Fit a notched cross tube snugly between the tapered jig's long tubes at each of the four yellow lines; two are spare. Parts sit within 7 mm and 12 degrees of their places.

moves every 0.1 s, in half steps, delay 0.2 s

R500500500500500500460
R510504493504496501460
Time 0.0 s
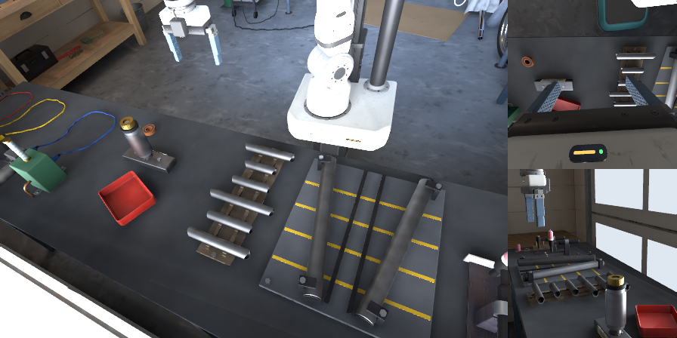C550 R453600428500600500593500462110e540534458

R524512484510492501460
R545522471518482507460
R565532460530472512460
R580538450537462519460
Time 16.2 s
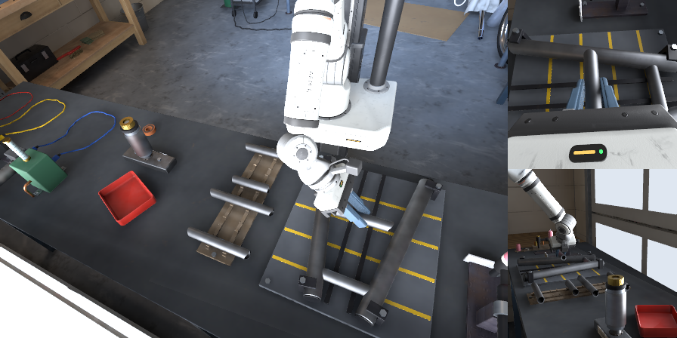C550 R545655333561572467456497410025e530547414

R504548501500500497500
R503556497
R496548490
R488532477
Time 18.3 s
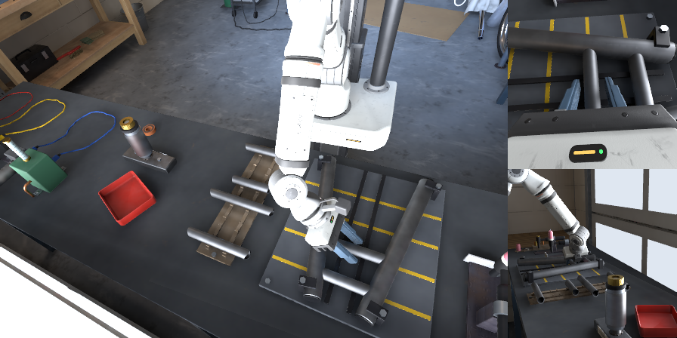C550 R538667321562571467456497410041e523558400

R441438540
R435440557497500497500
R437454570493500496500
R443472581491500494500
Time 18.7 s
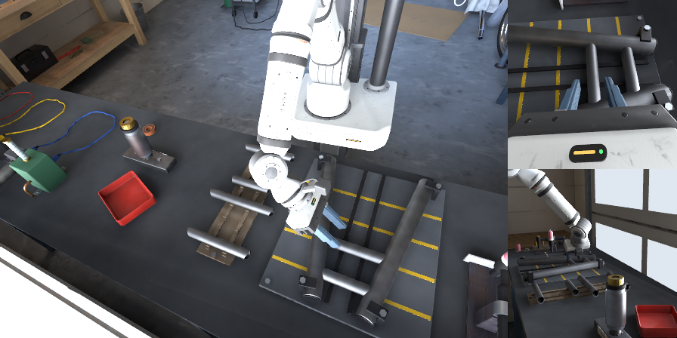C550 R526655329562570466455496411041e520551410

R448484590489500494500
R451492592489500494500
R450496594489498494500
R451500595491498494500
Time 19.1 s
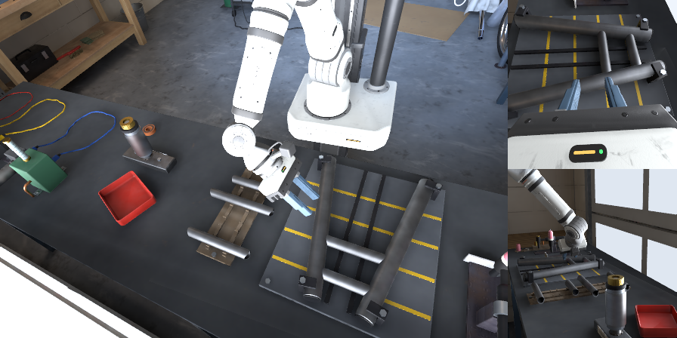C550 R514651347565565460454491411041e516547422

R451500595493500496500
R451502595494500497500
R450504597
R450504597
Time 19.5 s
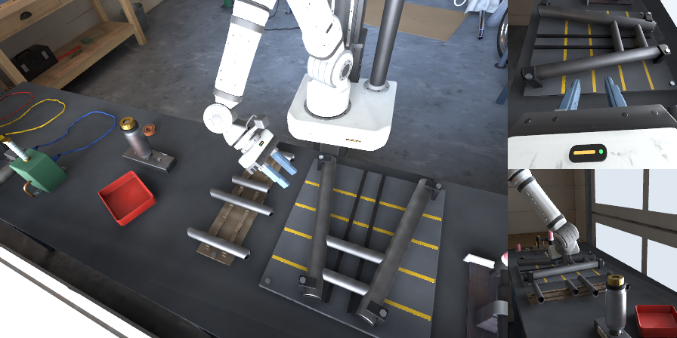C550 R505650365567560456454487412041e512545429

R451506598501498499500
R451508598
R449508598503498500500
R449508595504498501500
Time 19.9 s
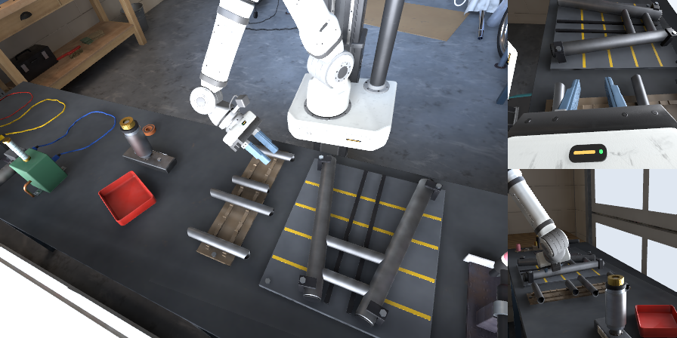C550 R493651389568559455454486412041e506545440

R451508592
R461508574504500501500
R472508554
R486504528
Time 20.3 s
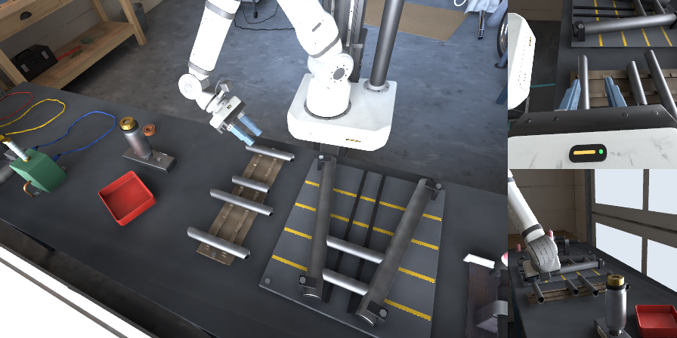C550 R483653408567560457454488412041e501546448

R494502509
hold
hold
R513516493506500506500
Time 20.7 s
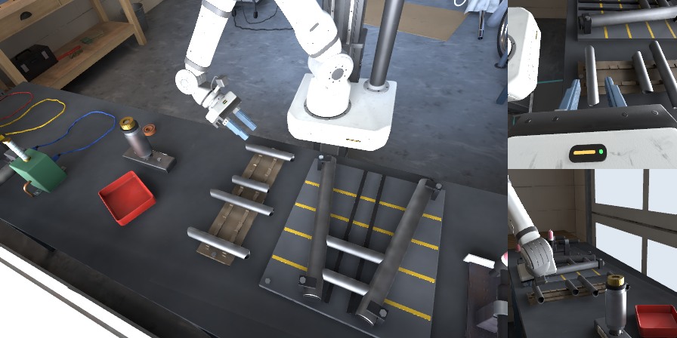C550 R481653411567560457454488412041e499546449

R528534486509500511500
R539546477511500514500
R541550476513500513500
R535544478509500508500
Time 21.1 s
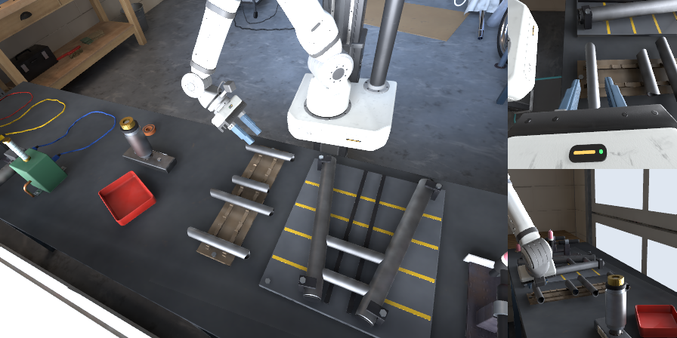C550 R485658409564566460455490411041e501546448

R528534483
R521526487
R515518490
R510508496
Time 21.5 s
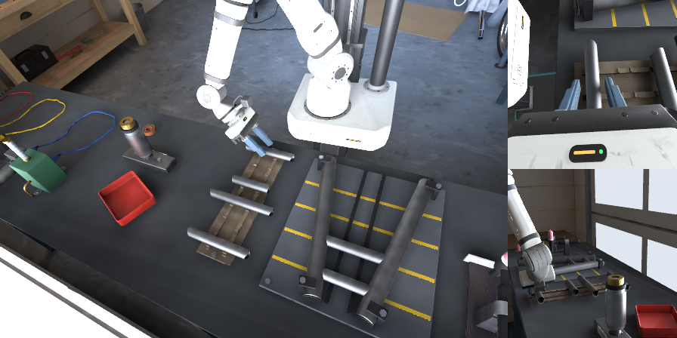C550 R493668404561571464456492411041e501546443

hold
R500500500
hold
R500500500500500500474
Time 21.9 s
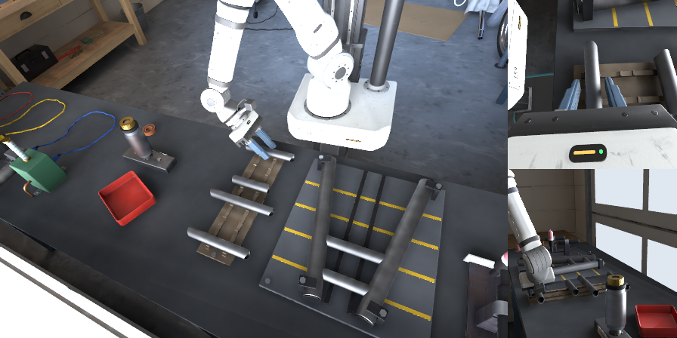C550 R494669404561571464456492411041e501547442

hold
hold
hold
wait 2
R500496500
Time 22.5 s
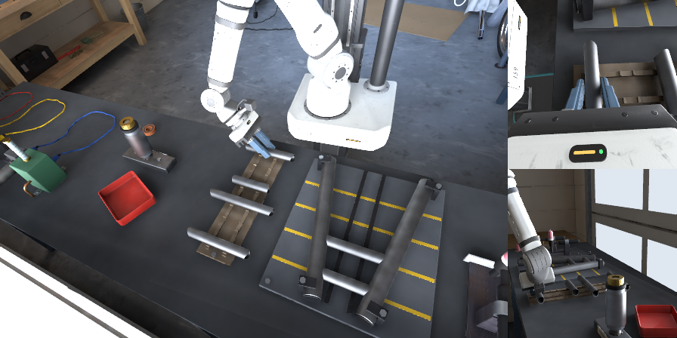C550 R494669404561571464456492411025e501547442

R500472500
R501446499
R511426491
R524422479497500500500
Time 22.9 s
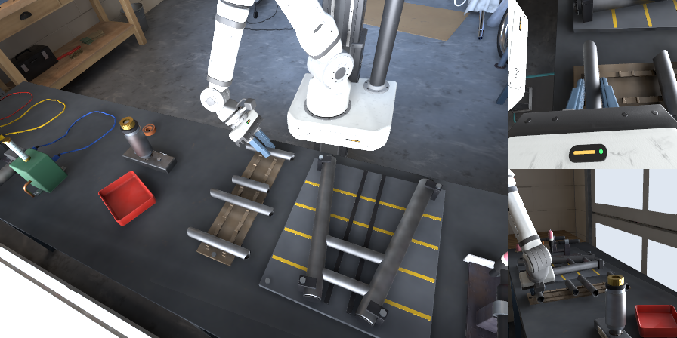C550 R494665404561571464456492411025e506544444

R546440459490500496500
R566466441486500492500
R577484430482500490500
R583494424480500489500
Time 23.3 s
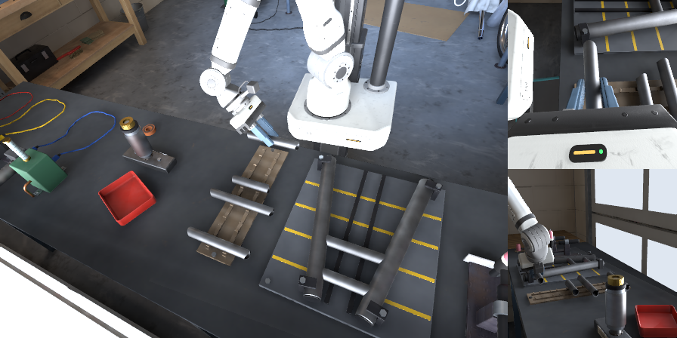C550 R502651397561568461456489411025e519539446

R584498426482500490500
R584502426487500493500
R584504426
R583506427500502500500
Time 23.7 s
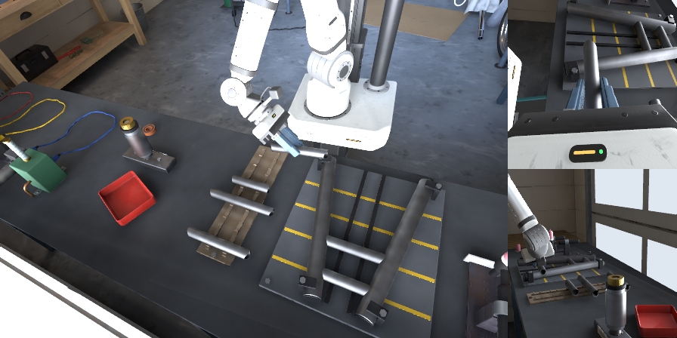C550 R519650381566559453455481413025e523539441

R581510429507502504500
R581512431513500507500
R581512431517500508500
R576512434520502508500
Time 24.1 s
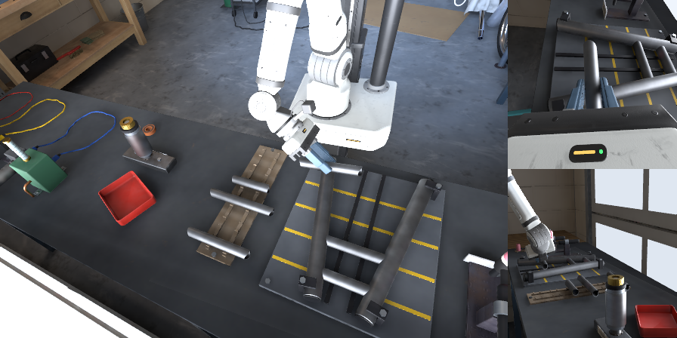C550 R537652366565561455455483412025e530539434

R562510446517502508500
R545508460511500506500
R524504479
hold
